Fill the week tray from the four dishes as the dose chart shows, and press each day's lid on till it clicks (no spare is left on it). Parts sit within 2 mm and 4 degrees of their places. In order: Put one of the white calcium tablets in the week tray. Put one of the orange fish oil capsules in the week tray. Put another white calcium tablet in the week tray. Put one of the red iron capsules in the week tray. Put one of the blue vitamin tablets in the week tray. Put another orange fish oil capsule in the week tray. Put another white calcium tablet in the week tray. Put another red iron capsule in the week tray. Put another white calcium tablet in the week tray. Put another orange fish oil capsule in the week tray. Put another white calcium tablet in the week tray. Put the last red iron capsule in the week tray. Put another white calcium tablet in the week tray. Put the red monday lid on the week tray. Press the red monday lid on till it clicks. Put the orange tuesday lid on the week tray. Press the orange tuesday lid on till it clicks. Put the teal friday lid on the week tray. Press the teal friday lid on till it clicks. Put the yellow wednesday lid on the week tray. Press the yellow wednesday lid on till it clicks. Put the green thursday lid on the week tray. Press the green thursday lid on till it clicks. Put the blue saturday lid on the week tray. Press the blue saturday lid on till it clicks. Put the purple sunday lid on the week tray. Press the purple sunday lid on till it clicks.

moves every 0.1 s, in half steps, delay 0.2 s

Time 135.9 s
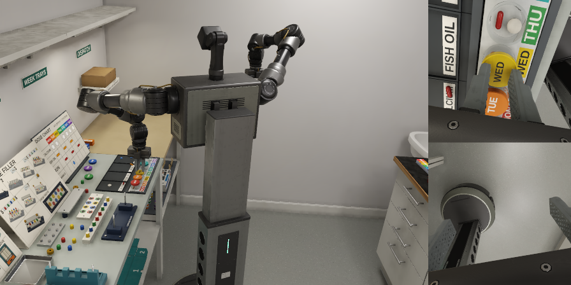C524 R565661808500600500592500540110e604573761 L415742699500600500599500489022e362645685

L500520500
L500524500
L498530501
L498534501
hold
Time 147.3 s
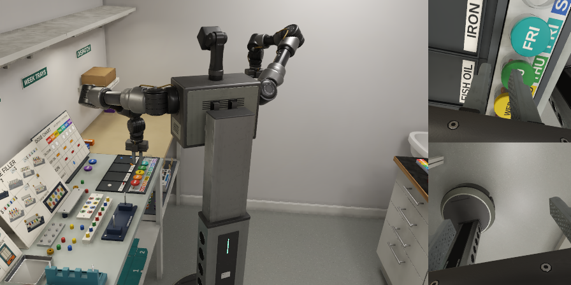C524 R565661808500600500592500540110e604573761 L407740715500600500600500493024e363640687

L396496541501472502500e485480473
L396496541500472500500
L397496540500472500500
L398496537501472502500
L396498535501472502500
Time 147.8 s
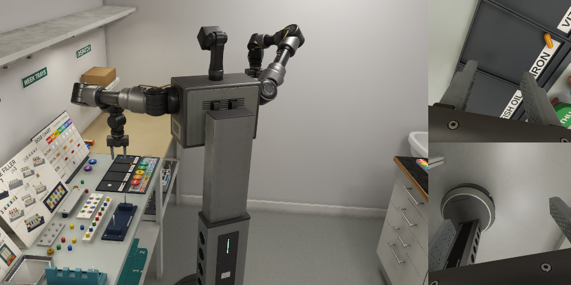C524 R565661808500600500592500540110e604573761 L380738724500600500599500517051e358636678

L396498538500472500500
L397500540500472500500
L408506536501476502500
L422514529500482503500
L452524517500490503500
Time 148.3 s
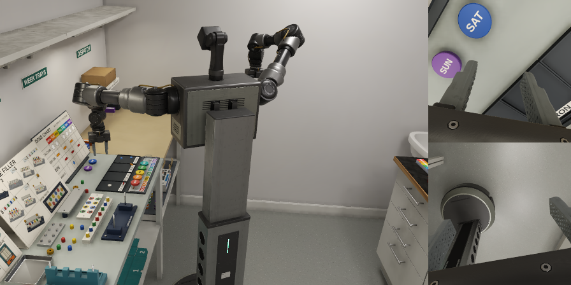C524 R565660808500600500592500540110e604573761 L354738734501600500591499541051e360637682

L478528508
L496520501
hold
hold
hold
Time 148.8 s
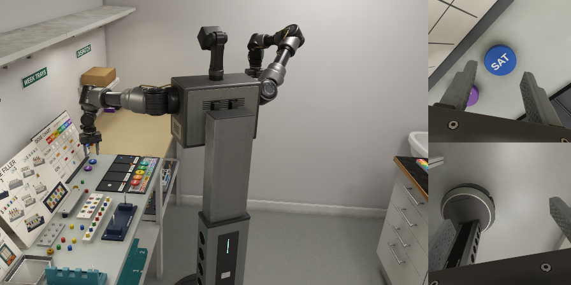C524 R565661808500600500592500540110e604573761 L343743738500600500587500548051e364642689

L501520502500510500507
L501540502500518500500
L501546502500516500500
L500536500
L500524500
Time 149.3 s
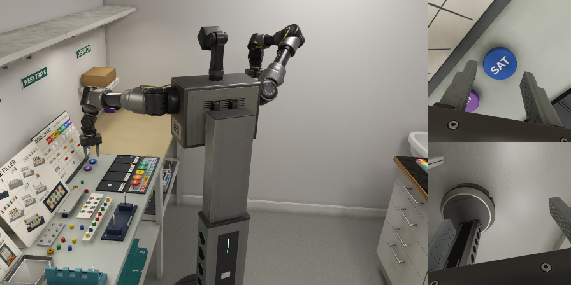C524 R565661808500600500592500540110e604573761 L343747738500600500590500543052e365644690

L502514499
hold
hold
L500500500
L500500500500500500474
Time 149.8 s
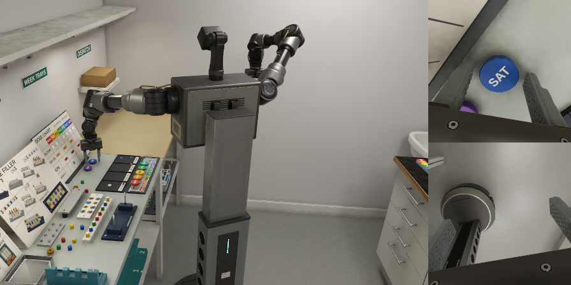C524 R565661808500600500592500540110e604573761 L343752738500600500592500540058e367648692

hold
hold
hold
hold
hold
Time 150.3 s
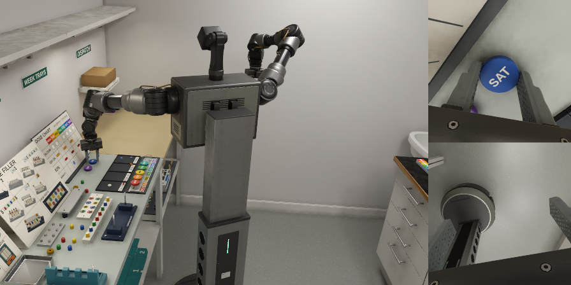C524 R565661808500600500592500540110e604573761 L343752738500600500592500540042e367648692

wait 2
L502476499
L507448499
L527422501
L554418499
L584440497499498498500e482450476
L605472497
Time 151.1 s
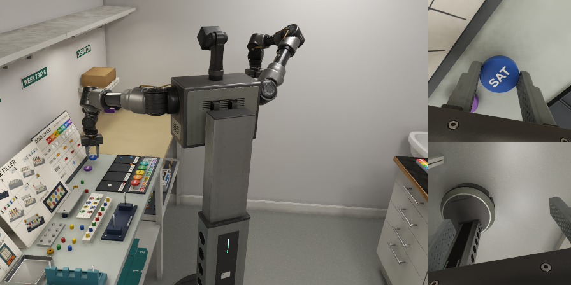C524 R565661808500600500592500540110e604573761 L345744738500600501592500540042e364642688

L614496495
L617504498500498500500
L617506498
L614506498
L614506498
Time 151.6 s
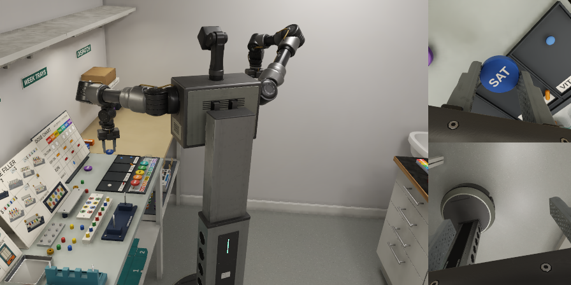C524 R565661808500600500592500540110e604573761 L370736738499600500591500542042e361636685

L615508497499498498500
L617506498e535510551
L614506498
L602508497500498500500
L588510499
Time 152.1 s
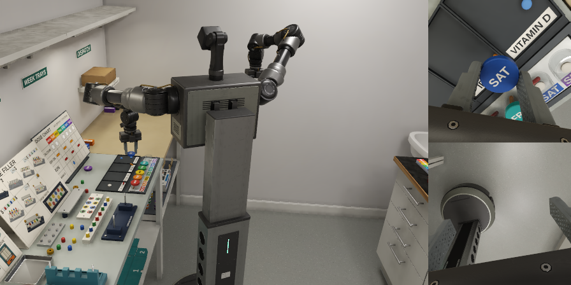C524 R565661808500600500592500540110e604573761 L400738738500600500590500543042e368640695

L554518499
L523522499
L503518497
L499508498
hold
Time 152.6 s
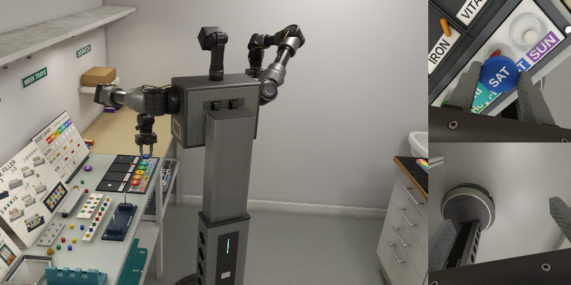C524 R565661808500600500592500540110e604573761 L418741738499600500590500544042e376644704

hold
hold
hold
L498504501
L497508500
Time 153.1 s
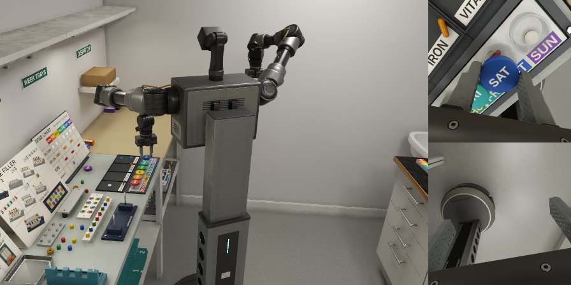C524 R565661808500600500592500540110e604573761 L418742738500600500590500544042e376645704

L499510498
L500512500
L500510500
L500508500
hold
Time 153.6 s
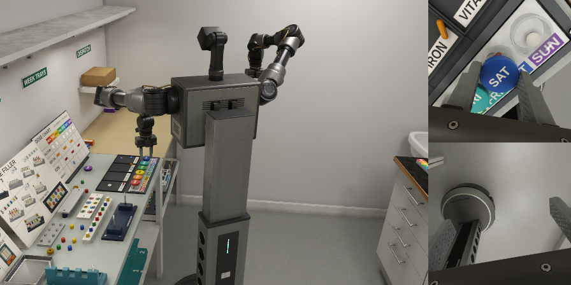C524 R565661808500600500592500540110e604573761 L417744738500600500590500544042e376646704

hold
hold
L500502500500500500511
hold
hold
hold
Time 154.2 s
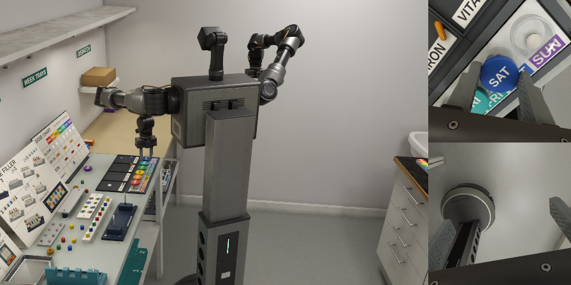C524 R565661808500600500592500540110e604573761 L417745738500600500590500544044e376647704

L500498500
L502488499
L502478499
L500480500
hold
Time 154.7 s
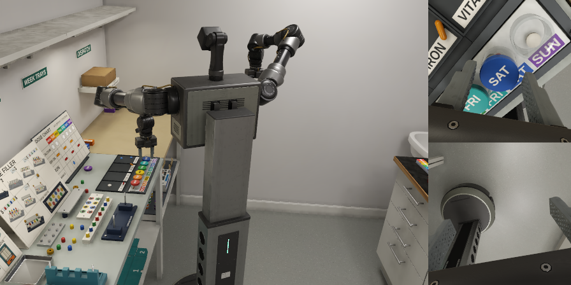C524 R565661808500600500592500540110e604573761 L418744738500600500590500544053e376647704

hold
L499500498500500500469
hold
hold
hold
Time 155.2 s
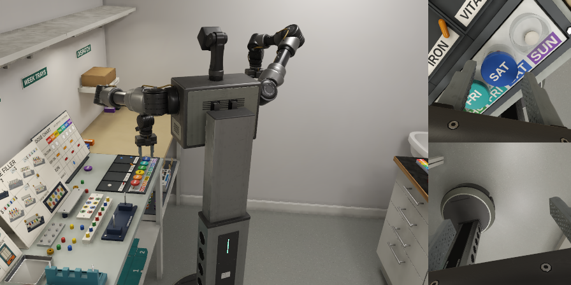C524 R565661808500600500592500540110e604573761 L417742738500600500590500544052e376645704

hold
hold
L500502500
L500508500
L500514500
L500518500
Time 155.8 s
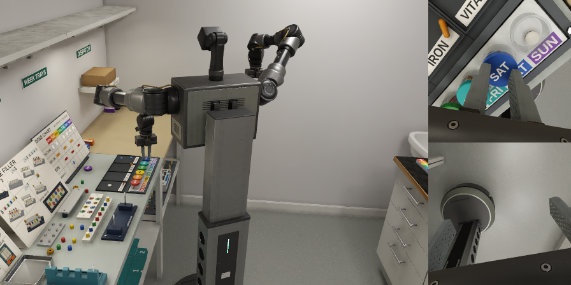C524 R565661808500600500592500540110e604573761 L417742738500600500590500544022e376645704

L500520500
L500528500
L500534500
hold
hold
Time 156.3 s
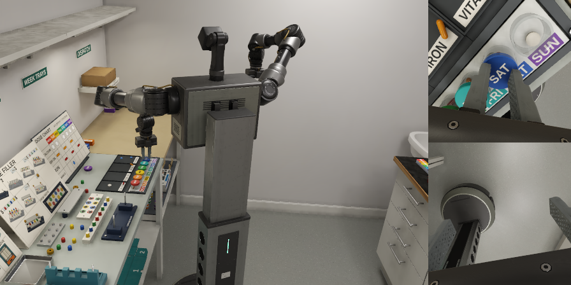C524 R566660807500600500591500540110e604573761 L418744738499600501590500544022e376646704

hold
hold
hold
L496504498
L486478496
L450470487499506498500
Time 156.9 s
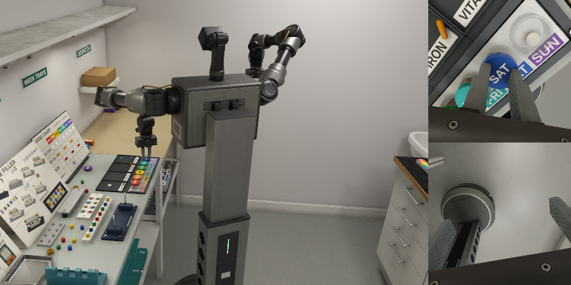C524 R566660807500600500591500540110e604573761 L418744738499600501590500544022e376647704

L415474480500512500529e449464446
L395488468500518500500e443472430
L390492470500522500500e449476430
L390496472500522500500e453482429
L393498475500522500500e460480434
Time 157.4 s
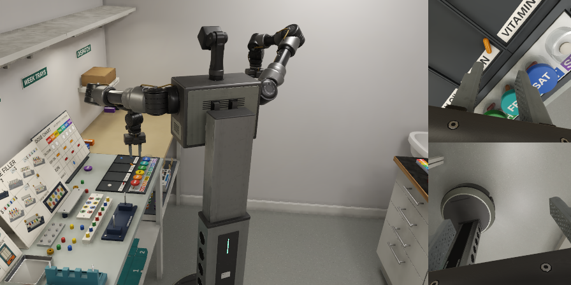C524 R565660808500600500592500540110e604573761 L400739733500600500594500535045e367641695

L393496475500522500500
L394494474500522500500
L392496471500522500500
L392498471501524502500
L392500471501524502500
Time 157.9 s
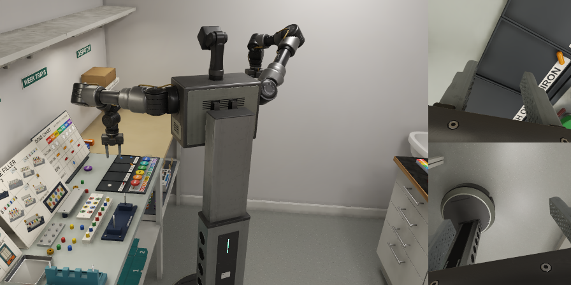C524 R565661808500600500592500540110e604573761 L373738726500600500599500516051e358636678

L394500474500522500500
L404506476500520500500
L421514481500516500500
L450522487500510503500
L478526495
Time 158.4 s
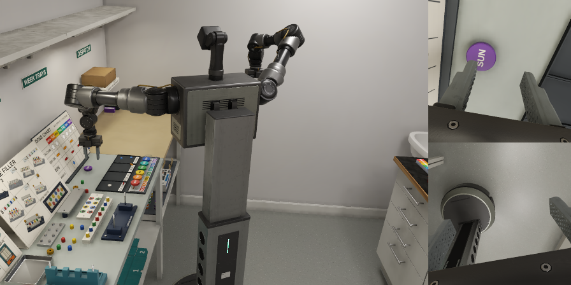C524 R565661808500600500592500540110e604573761 L347739719501600500600499497051e354635668

L497520500
hold
hold
hold
hold
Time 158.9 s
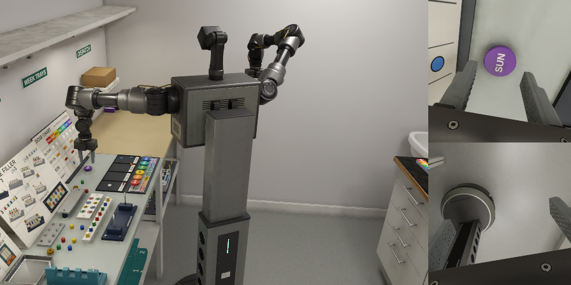C524 R565661808500600500592500540110e604573761 L342743718500600500600500494051e355638669

L499506498500524500507e501496507
L499514498500546500500
L500524500500540500500
L500528500
L501532502
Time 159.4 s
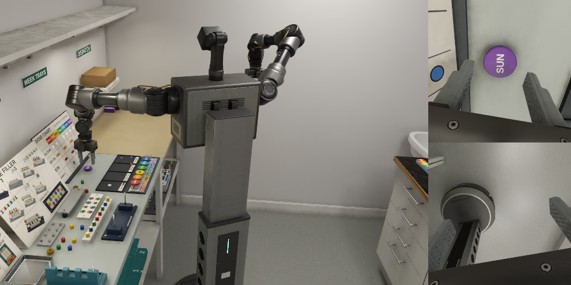C524 R565661808500600500591500540110e604573761 L342745717500600500597500475058e355637670

L500532500
L500524500
L500512500500500500474
L501504502
hold
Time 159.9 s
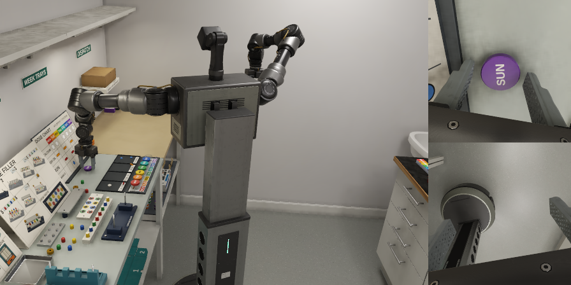C524 R565661808500600500592500540110e604573761 L342752717500600500596500472058e356642672

hold
hold
hold
L502476499
L506450500
L523426509
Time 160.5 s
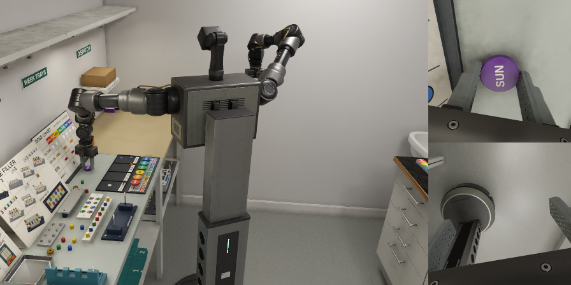C524 R565661808500600500592500540110e604573761 L342752718500600500596500472042e357642673

L547420518
L573440530499502498500
L589472537e511480535
L601494543499502498500
L603500544500502500500
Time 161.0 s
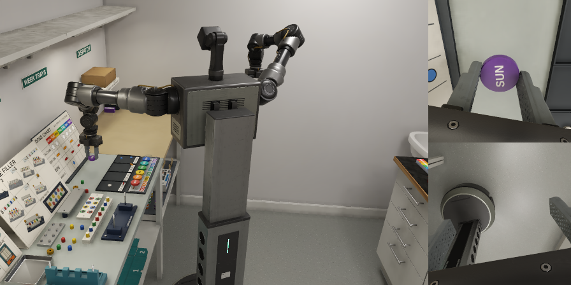C524 R565660808500600500592500540110e604573761 L351737721500600501596501471042e355633670

L603504541
L600504541500502500500
L602504540502504499500
L603504541
L603504541
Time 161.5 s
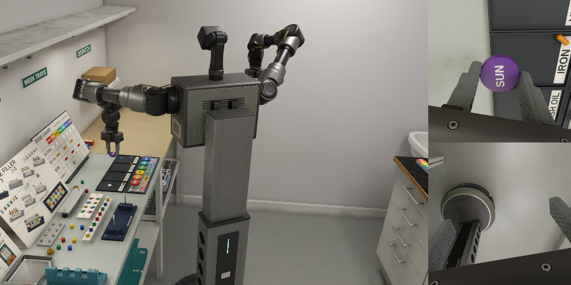C524 R565661808500600500592500540110e604573761 L376736732500600500595500470042e360633684

L601506543500502500500e552508574
L601506543
L601506543500502500500
L592506538500502500500
L576510530
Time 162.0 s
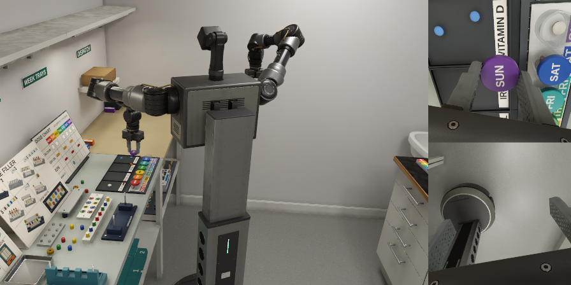C524 R565661808500600500592500540110e604573761 L402738743500600500595500468042e372636701

L547516518
L519522507
L503518500
hold
hold
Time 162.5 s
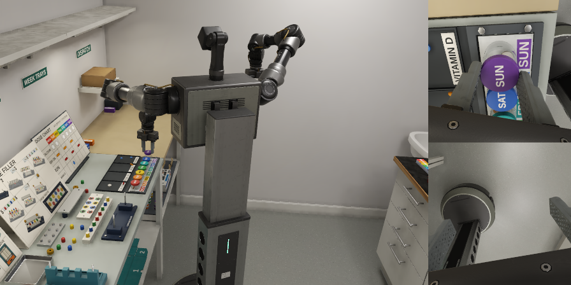C524 R565661808500600500592500540110e604573761 L418741750500600500594500467042e383640712

hold
hold
hold
L498504501
L500508503
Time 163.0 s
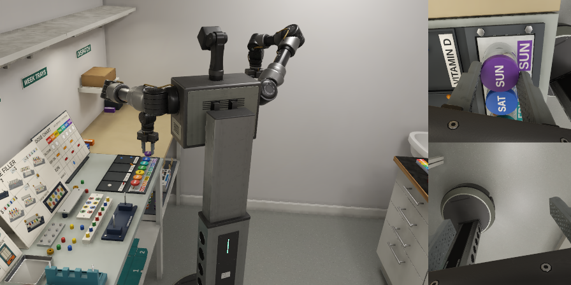C524 R565661808500600500592500540110e604573761 L418742750500600501594500467042e383641712

L500512503
L501512502
L500512500
L500508500
L500504500
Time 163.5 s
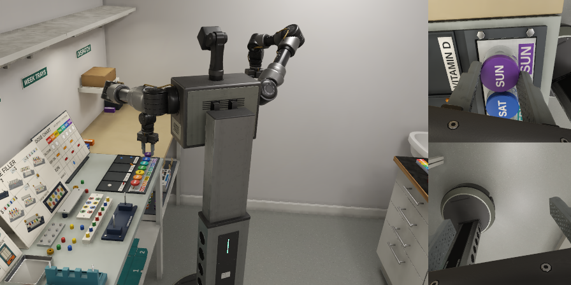C524 R565661808500600500592500540110e604573761 L418744751500600500594500467042e383642712

hold
hold
hold
L499502498500500500511
hold
hold
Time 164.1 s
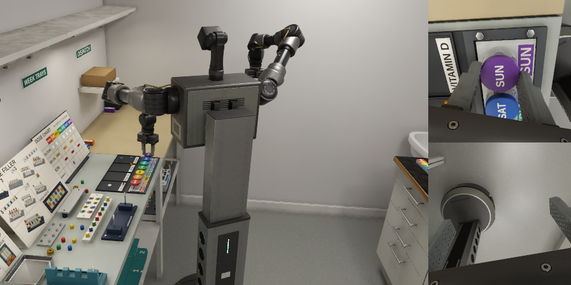C524 R565661808500600500592500540110e604573761 L418745751500600500594500467042e384643712

L500502500
L500494500
L500482500
L500478500
hold
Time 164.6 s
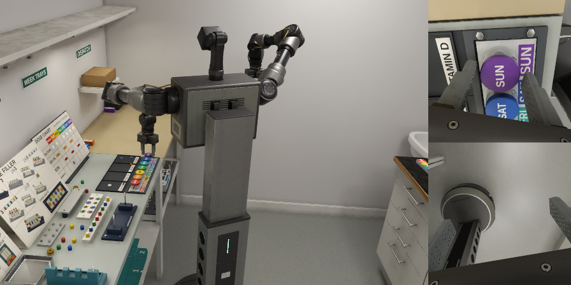C524 R565661808500600500592500540110e604573761 L418744751500600500594500467053e384643712

L500496500
hold
L500500500500500500469
hold
hold
hold
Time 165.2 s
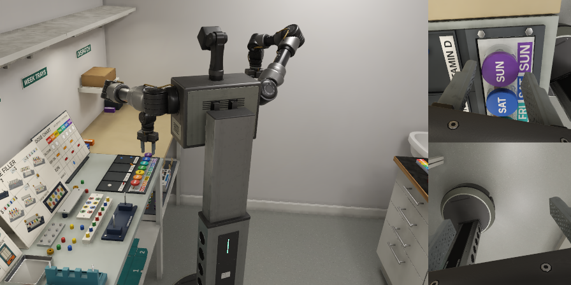C524 R565661808500600500592500540110e604573761 L418742751500600500594500467046e383641712

hold
hold
L500504500
L500510500
L500516500
L500520500
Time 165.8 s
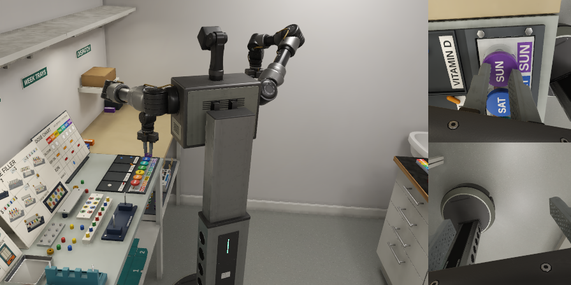C524 R565661808500600500592500540110e604573761 L418742751500600500594500467022e383641712

L499524498
L499532498
L500534500
hold
hold
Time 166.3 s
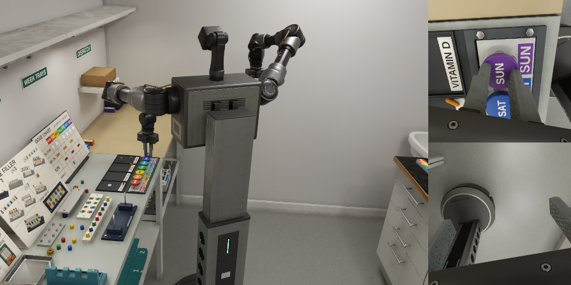C524 R566660807500600500591500540110e604573761 L418744751500600501594501467022e383643712

hold
L499508498
L502478496
L514448486
L528422471500500500540e486442496
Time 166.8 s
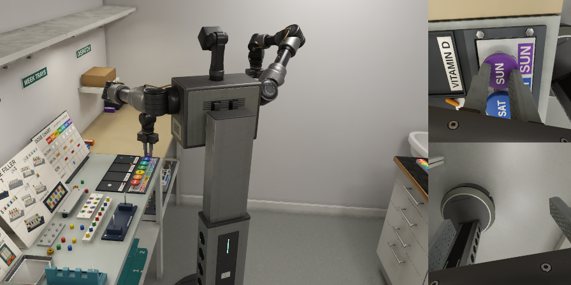C524 R565661807500600500592500540110e604573761 L418744750500600500594500467022e384643712

L536418456500500500540
L539420454500500500540
L538426458500500500540
L534432463500500500540e503442503
L525446471497500500540e511440507
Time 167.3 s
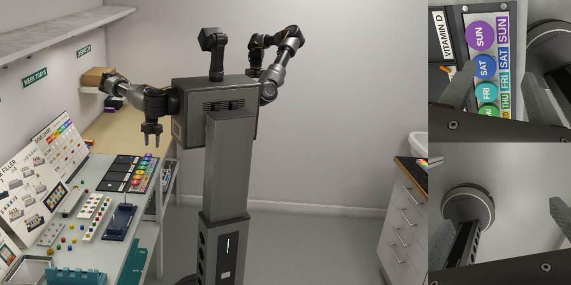C524 R565660807500600500592500540110e603574760 L426725742500600501594500467060e381631711

L519460479497500500528e511448507
L511480485e504478502
hold
L500500497
hold
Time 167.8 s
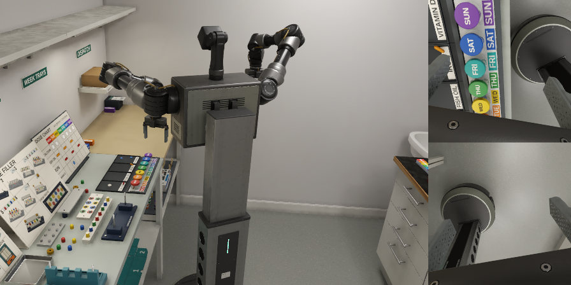C524 R565661808500600500592500540110e604573761 L431714737500600500594500467110e382619712

hold
hold
hold
hold
L500500500
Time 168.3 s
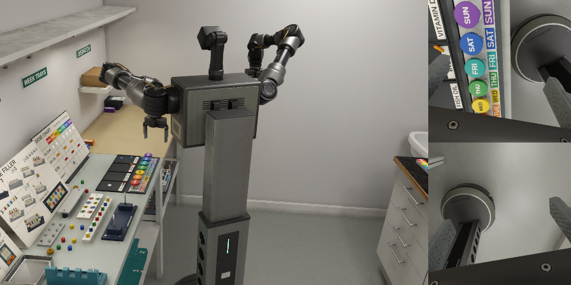C524 R565661808500600500592500540110e604573761 L431714737500600500594500467110e382620712

hold
hold
hold
hold
hold
hold
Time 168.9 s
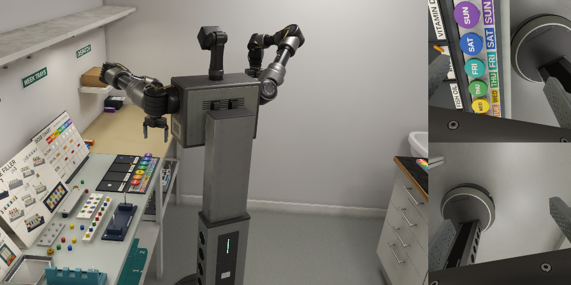C524 R565661808500600500592500540110e604573761 L431714737500600500594500467110e382620712

hold
hold
hold
hold
hold
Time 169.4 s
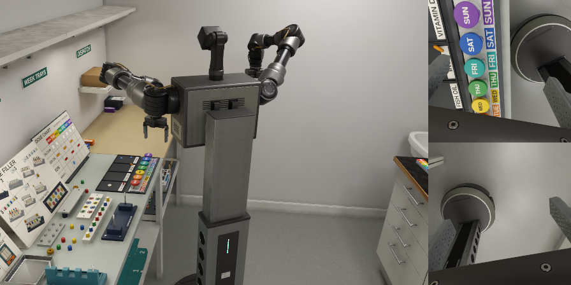C524 R565661808500600500592500540110e604573761 L431714737500600500594500467110e382620712

done
